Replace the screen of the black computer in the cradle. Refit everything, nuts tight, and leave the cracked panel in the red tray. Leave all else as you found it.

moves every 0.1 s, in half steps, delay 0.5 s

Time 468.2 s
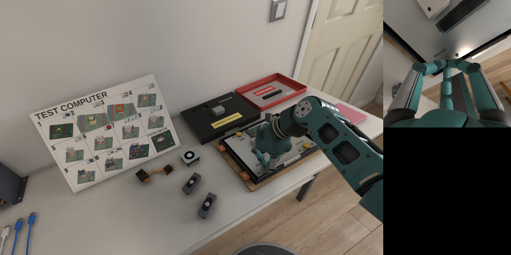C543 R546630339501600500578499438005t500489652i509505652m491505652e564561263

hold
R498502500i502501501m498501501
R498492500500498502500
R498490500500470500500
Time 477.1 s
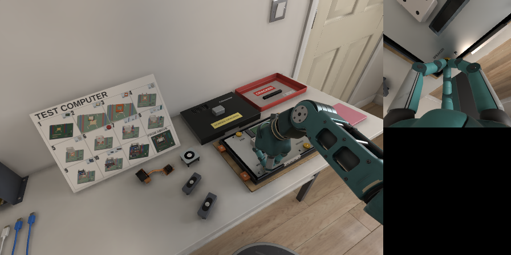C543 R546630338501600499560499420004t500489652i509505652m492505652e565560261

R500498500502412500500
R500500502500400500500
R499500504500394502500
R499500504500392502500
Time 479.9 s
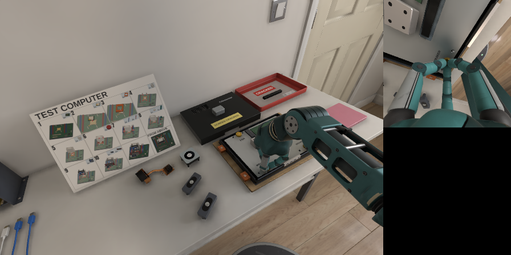C543 R546630339500600500538500407004t500489652i509505652m492505652e567560259

R498490498500470500500
R500494498500440500500i500500499m500500499
R500498500500422502500i498499499m501499499
R500498502500406502500i498499499
R499498504502392500500
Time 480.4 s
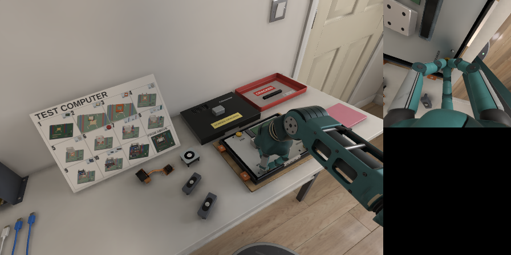C543 R546630339500600500536500407004t500489652i509505652m492505652e567560259

R501500506502386500500
R501500504500384500500
R502500502498384500500
R500502500498394502500
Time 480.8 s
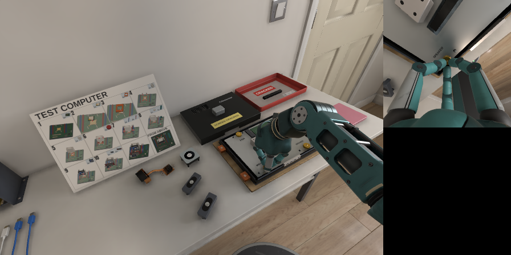C543 R546629338500600499567499426007t500489652i511506653m490506653e565560261

R500514500498434502500
R500522498498488500500
R500518498500548498500
R500514498500592498500
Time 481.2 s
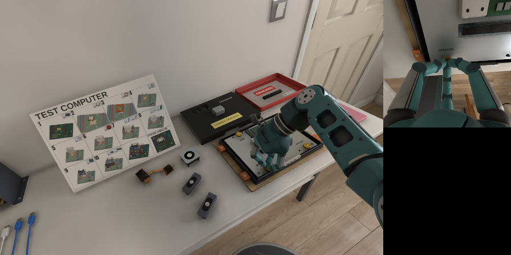C543 R546628339500600501600500496006t500489652i510505653m490506653e563562272

R500514498498614500500
R500514498498618502500
R501514496500616500500
R499514496500610500500
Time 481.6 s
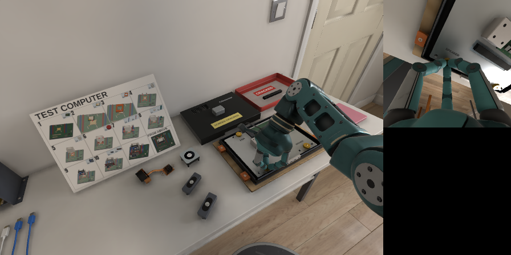C543 R546630339499600500590501544005t500489652i509505653m490506653e563562281

R499514496500598500500i501501501m501500501
R499514496500584500500
R498512498500576500500
R498512500502550500500
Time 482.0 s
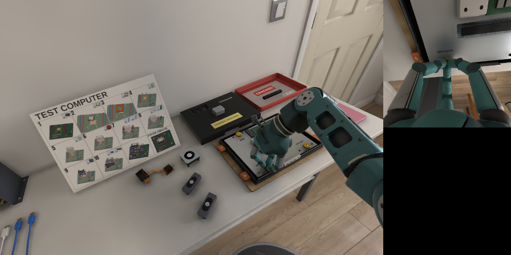C543 R546630339500600500596500472005t500489652i509505652m490506652e563562269

hold
Ri503502502m498501502
hold
R498510500500502500500t500498500i506503502m495503502
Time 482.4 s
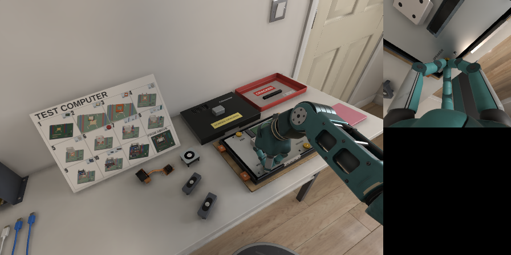C543 R546630339500600499556499417004t500489652i508505652m491505652e566560261

R498500500t500492500i512507502m489506502
R498490500500498500500t500490500i516509502m485509502
R500488500500474500500t500493500m485508501
R500492500500444500500i503502500m496502500
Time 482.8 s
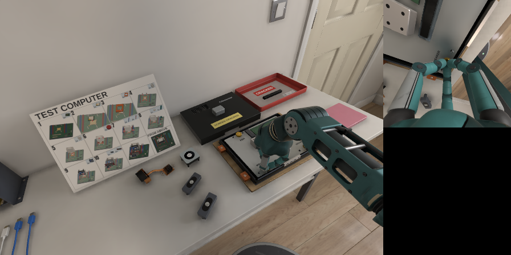C543 R546630338500600500537500407003t500489652i508505652m492504652e567560259

R500496500502424502500i497498499m502499499
R500500502502408502500
R499500504500398500500
R499500504500394500500
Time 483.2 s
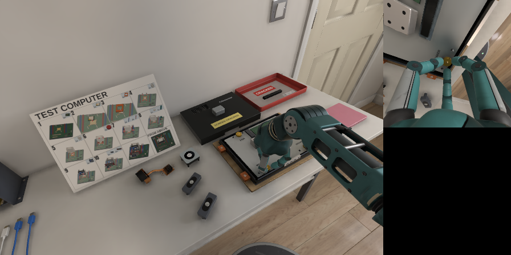C543 R546629338501600499539499408025t500481652i519511653m482511653e568560259

R500502502500408500500
R500508502500446502500
R502514500500480500500
R502516498
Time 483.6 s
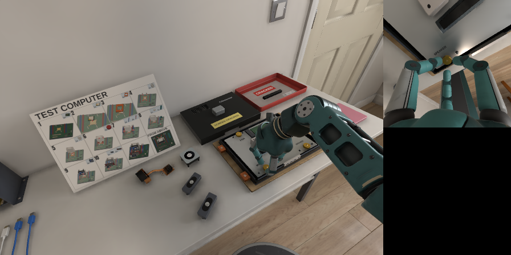C543 R546629338500600500577500436027t500479652i519511653m481511652e564561262

R500512500
R500506502
hold
R500502500
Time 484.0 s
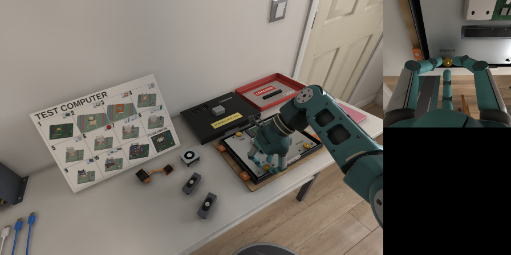C543 R545630339500600500600500493026t500479652i518511652m481511652e563562272

hold
Rt500503500i497498500m503498500
R500500498t500505500i496498500m504498500
Ri496498500m499500500
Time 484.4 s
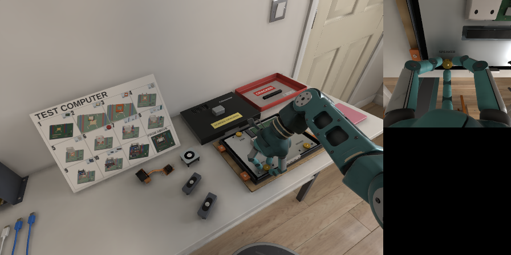C543 R546632339500600500600500494026t500479652i518511652m481511652e563562273

Rt500505500i495497500
Rt500505497i492495496m508495496
Rt500506497i491495495m510494496
Rt500507496i490494494m512493495
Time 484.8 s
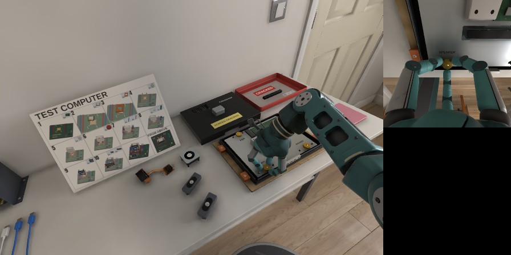C543 R546632339500600500600500494025t500480652i518510652m482511652e563562273

Rt500505498i492496496m509495497
hold
hold
R500500500t500503499i495497498m506497498
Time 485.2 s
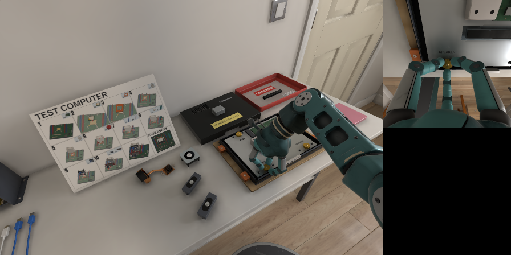C543 R546632339500600500600500494019t500484652i515508653m482510652e563562272

R500496500t500501500i499499500m501499500
R500488500t500499500i501500500m499500500
R500480500t500498500i502501500m498501500
R500484500t500496500i504502500m497502500
Rt500496500m499501500
hold
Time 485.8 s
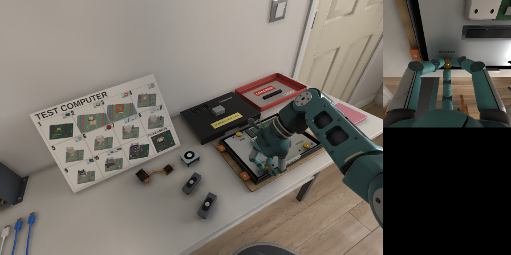C543 R546631338500600500600500494018t500484652i515508652m483510653e563562272

hold
hold
hold
hold
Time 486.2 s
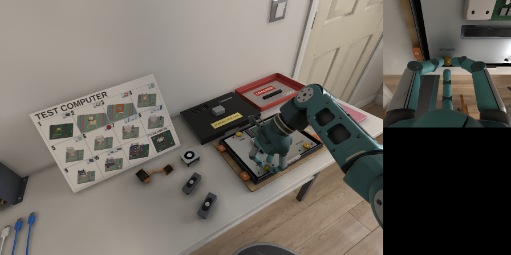C543 R546628338500600500600500494021t500483652i516509652m482510653e563562272

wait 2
R500502500
R500508500
R500514500
R500516500
R500514500
R500508500
hold
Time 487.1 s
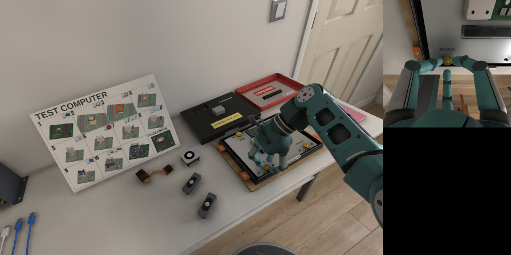C543 R546629338500600500600500494025t500480652i518510653m482511653e563562272

hold
Rt500502501i497498500m503498500
Rt500504501i495497500m505497500
R500500500500500502500t500505500
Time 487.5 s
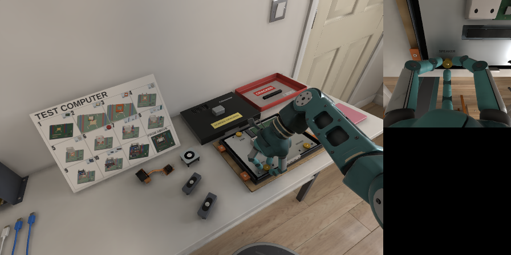C543 R546632338500600500600500494025t500480652i518510653m482511653e563562272

Rt500506499i500500499m506497499
Rt500507497i491495495m509495495
Rt500518491i476486485m524486485
Rt500527482i465480473m536480471
Rt500524485i470483478m533481475
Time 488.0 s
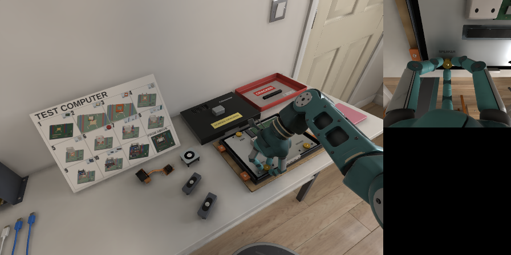C543 R546632338500600500600500494022t500482653i516510653m483510653e563562272

Rt500517489i474485481m525486481
Rt500518489i473485480
Rt500518488i473484479m526485480
Rt500519488i472484478m527484479
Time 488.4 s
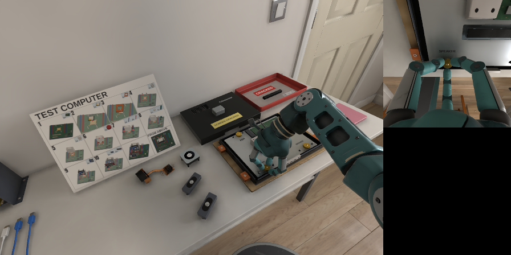C543 R546632338500600500600500494018t500485652i515508652m483510653e563562272

Rt500520487i471483477m528484478
Rt500521486i470483476m529483477
Ri469482475m529483476
R498506500500506500500t500522485i469482474m530483475
R498506500500532500500t500523484i468482472m531482473
R498508500498560500500
R498508500498576500500i467481471m532482472
R500508500500580500500
R500508500500582500500
R500508500500582500500
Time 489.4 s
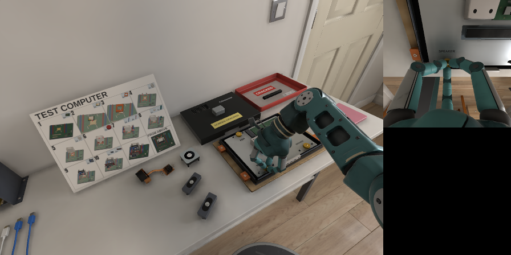C543 R546631338500600500600500493007t500490650i512507651m489506650e563562272

R500508498500580500500
R500510498500574500500
R498508500500550502500
hold
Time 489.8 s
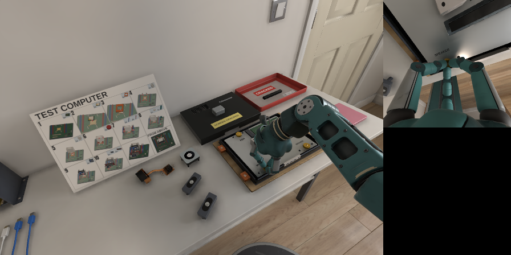C543 R546631339500600500585500447007t500490650i512507651m489506650e564561265

hold
hold
R498484500t500520486i470483475m529483476
R496462499500500500500t500504495i486492489m513492490
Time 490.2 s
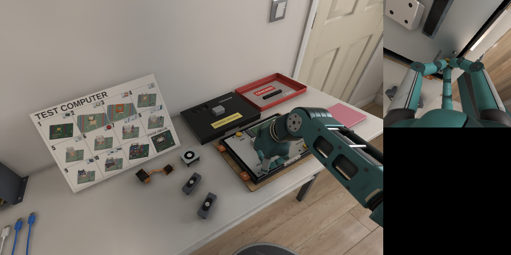C543 R546631339500600500545500410007t500490650i512507651m489506650e567560260

R489450495502486500500t500483501i509505500m490506500
R482454488502472500500t500471505i525514505m475515505
R477482483500464500500t500475505
R476496487500462502500
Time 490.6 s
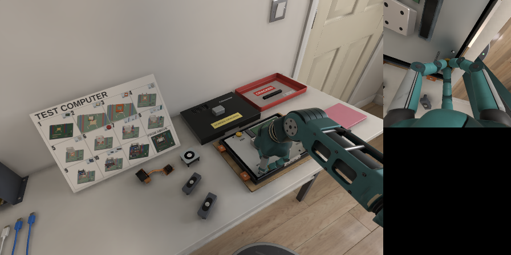C543 R546631339500600500537500407007t500490650i512507651m489506650e567560260

R475500492500460502500
R475500491498460500500i502501500
R470498487500460500500
R465494482500460500500
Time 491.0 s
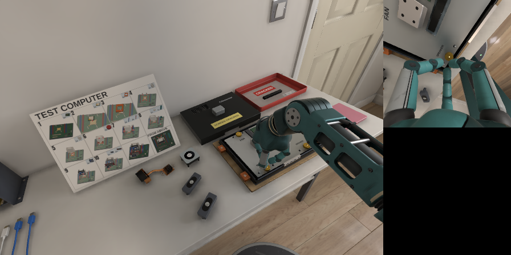C543 R544625338500600500543500410012t500483649i511506648m489506648e568560258

R460486479500462502500
R452480477500462502500
R442474473500460500500
R435468467498460500500
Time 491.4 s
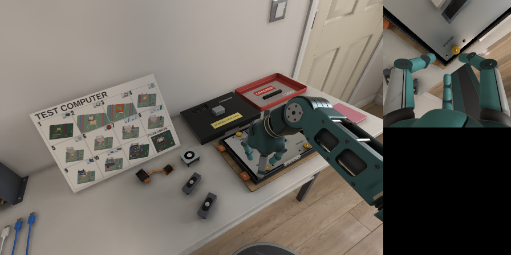C543 R539623335500600500567500426055t500464653i531518653m470518652e568560259

R424460463498462502500
R417454459500462502500
R413448456500464500500
R415448457498468500500
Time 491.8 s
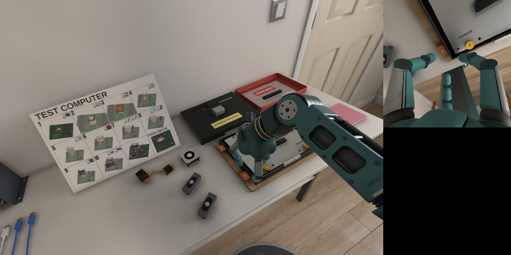C543 R530621331500600501587500451055t500464653i531518653m469518652e570560261

R430456466498476502500
R450470477498484502500
R474484488500492502500
hold
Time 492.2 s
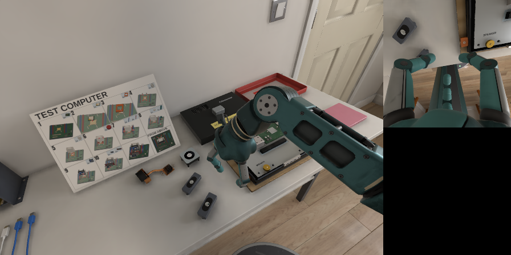C543 R515613323500600501597500478055t500464653i531518653m469518652e572561267

hold
hold
hold
hold
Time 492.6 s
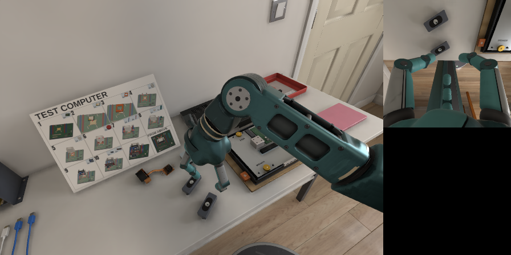C543 R500604316500600500600500496055t500464653i531518653m469518652e567562274

R500504500
R500514500e498514502
R500530498e498532502
R500544500e500544502
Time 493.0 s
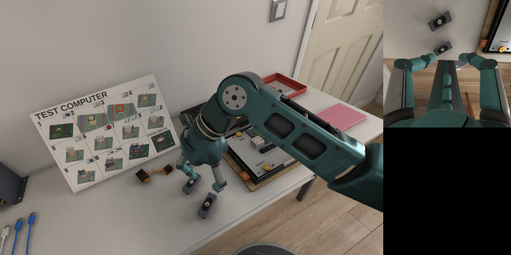C543 R499603315500600500600500497055t500464653i531518653m469518652e567562275

R500554500e500544500
R500552500e500544500
R500548500e500544500
R500544500e500544500
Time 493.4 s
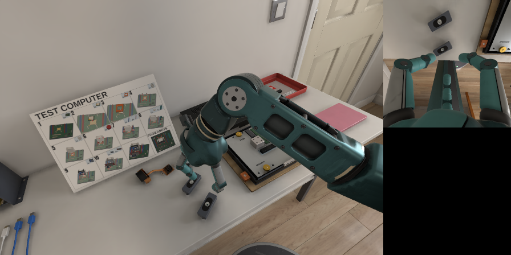C543 R499604315500600500600500497055t500464653i531518653m469518652e567563275

R502544500e500542500
R500540500e500542500
R500538500e498542502
R500536500e498542502
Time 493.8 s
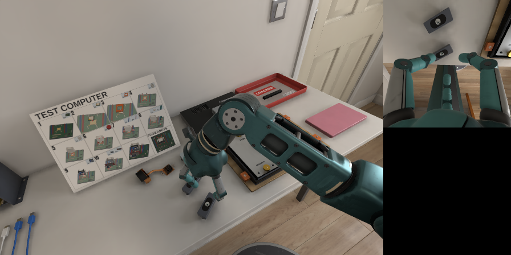C543 R499615315500600500600500497055t500464653i531518653m469518652e567572275

R500530500e497542503
R500516500e497526503
hold
hold
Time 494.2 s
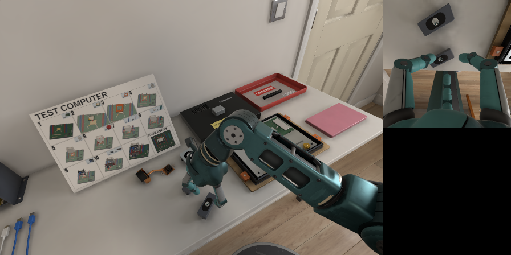C543 R499623315500600500600500497055t500464653i531518653m469518652e567581275

hold
hold
R500514500t500502500i498499500m501499500
R500526498498502498500t500507500i493496500m506496500
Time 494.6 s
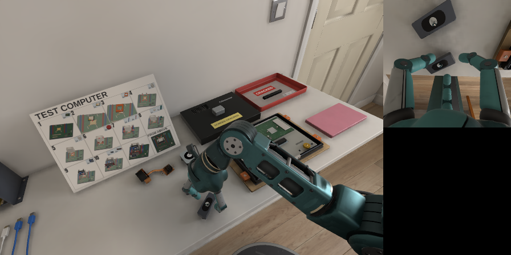C543 R499630315500600500600500497055t500464653i531518653m469518652e567589275

R500532498t500512500i489494500m510494500
R500528500500500500500t500512500i489494500m510494500
R502518500t500503499i496498498m503498499
Rt500511496i486492493m514492494
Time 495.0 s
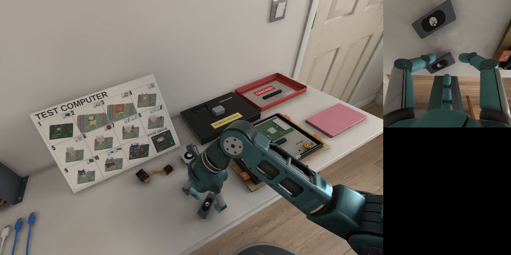C543 R499630315500600500600500497055t500464653i531518653m469518652e567589275

Rt500518491i477487487m523487487
Rt500523489i473485484m528484483
hold
hold
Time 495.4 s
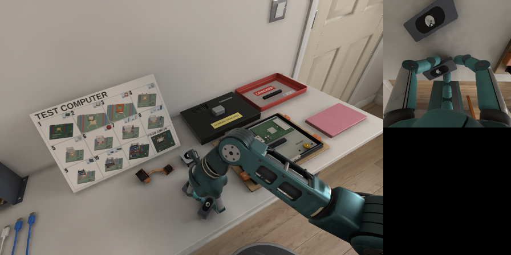C543 R499636315500600500600499497033t500476653i521512653m478513653e567589274

hold
Ri476486485
Rm527484483
hold
hold
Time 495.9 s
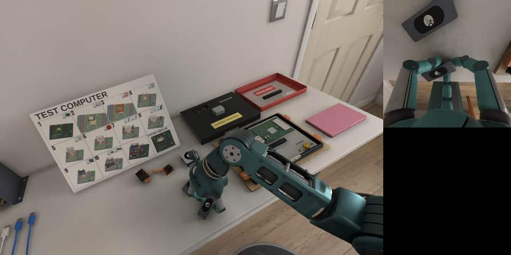C543 R499636315500600500600500497027t500478651i517510651m481511651e568589274

R500488500
R500476500
R500470500
R500474500m526483483
R500484500i476486486m526483483
Rm526483483
Rm526483483
Rm526483483
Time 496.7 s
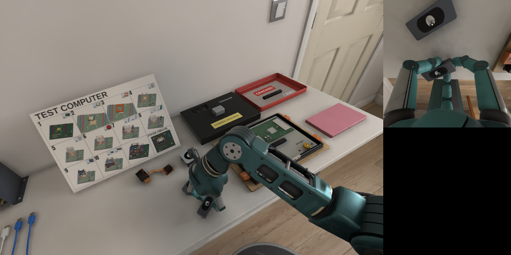C543 R499633315500600500600500497027t500478651i517510651m481511651e567589274

R500496500m526483483
R500476500m526483483
R505458503500502500500m526483483
R533456517500510500500m526482483
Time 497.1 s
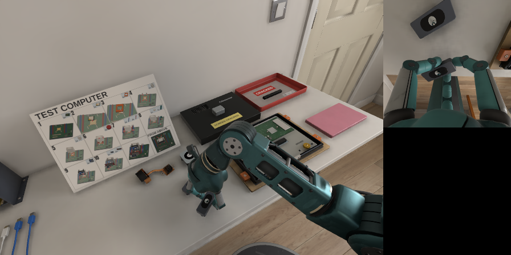C543 R499630315500600500600500497027t500478651i517510651m481511651e567589275

R565466533500520500500m526482483
R587482542500526500500t500523488i475485484m527482481
R596494546500528500500t500524487i474484483m529481480
R600502549500528500500i474484483m529480480
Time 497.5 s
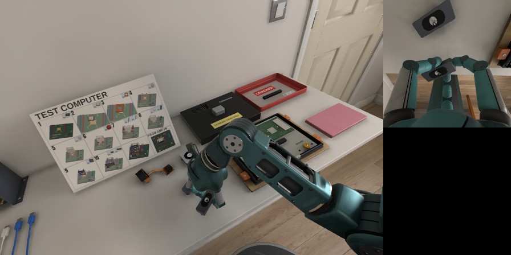C543 R499627315500600500600500497027t500478651i517510651m481511651e566589275

R599504551500528500500i474484483m529480480
R598504550500530500500i474484483m529480480
R598502550500530500500i474484483m528480480
R598504550500528500500i474484483m528480480
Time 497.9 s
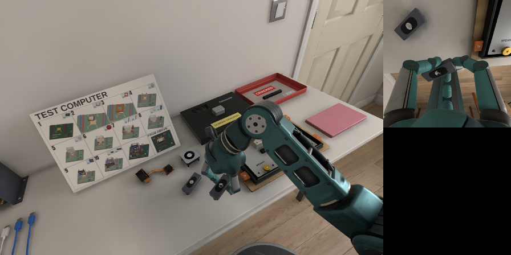C543 R510621321500600500599500485027t500478651i517510651m481511651e568589272

R592506547500526498500i474484483m528480480
R566518533500520498500i474484483m528480479
R537528518500510498500i474484483m528480479
R512522509502504498500i474484483m528480479
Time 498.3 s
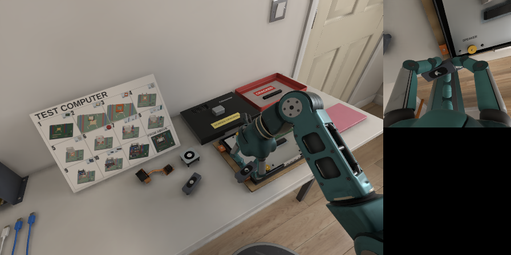C543 R533622332498600500592502462026t500478651i517510651m481511651e566588266

R503510503i474484483m528480480
R500502500i474484483m528480480
Ri474484483m528479479
Ri474484483m528479479
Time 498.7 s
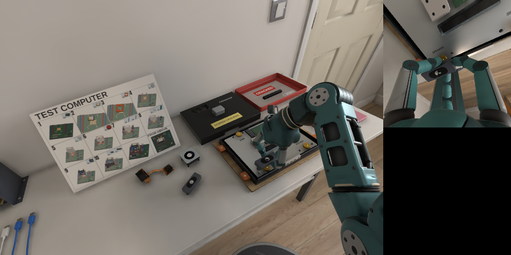C543 R549623340497600500585502448026t500478651i517510651m481511651e563589269

Ri474484483m528479479
Ri474484483m528479479
R500502500498500500500i474484483m528479479
R500506500i474484483m528479479
R500508500i475484483m528479479
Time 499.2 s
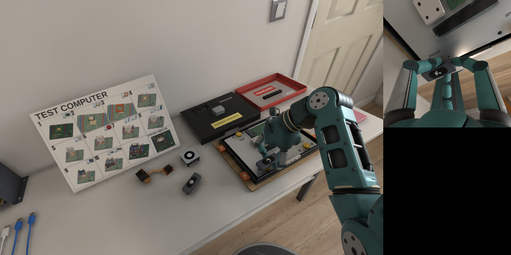C543 R551626341498600501584502446026t500478651i517510651m481511651e562589268

R500508498i475484483m528479479
R500510498500502498500i475484483m528479479
R500514500i475484484m528479479
R500514500500500500500t499525487i475484484m528479479
R500514500i475484484m528479479
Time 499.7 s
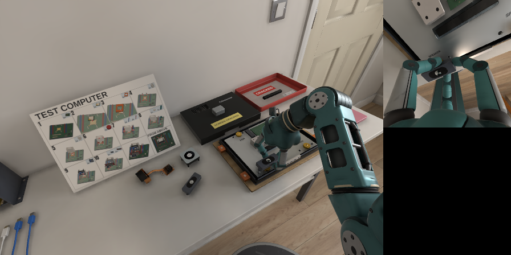C543 R551627341498600500584501446026t500478651i517510651m481511651e562589269

R500512500i475484484m528479479
R500514500i475484484m528479479
R500518500i475484484m528478479
R500522500i475484484m528479479
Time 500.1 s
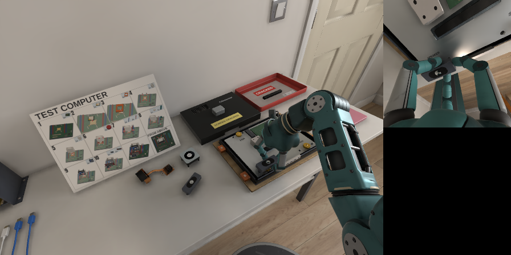C543 R551629341499600500584501445026t500478651i517510651m481511651e562589268

R498524500t500523488i472484481m529483481
R498526500
hold
hold
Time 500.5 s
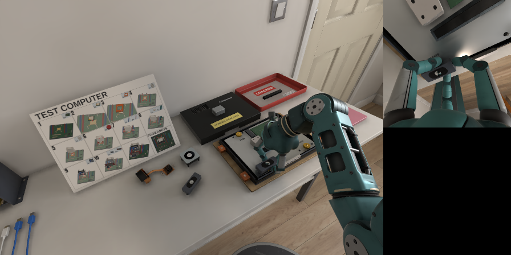C543 R551631341499600500584501446026t500478651i517510651m481511651e562588267

R498514500
R498504498
R498500500
R498496500
